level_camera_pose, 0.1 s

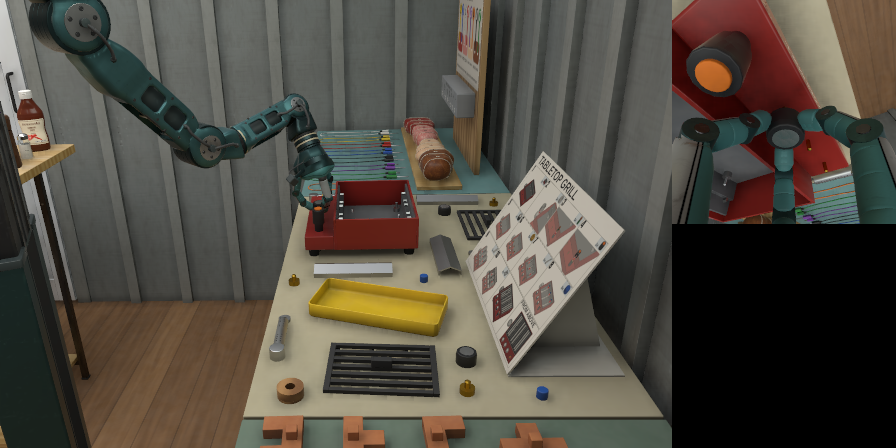R -57 532 1387, 9 98 19, -49 -12 86, 29, tips 0 -22 151, 20 11 151, -20 12 151. Base. Camera 627, -1 39 92, 100 3 0
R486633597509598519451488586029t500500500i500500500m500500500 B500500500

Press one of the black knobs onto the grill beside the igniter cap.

R486635597509598519451488586014t500523488i471484482m529482480
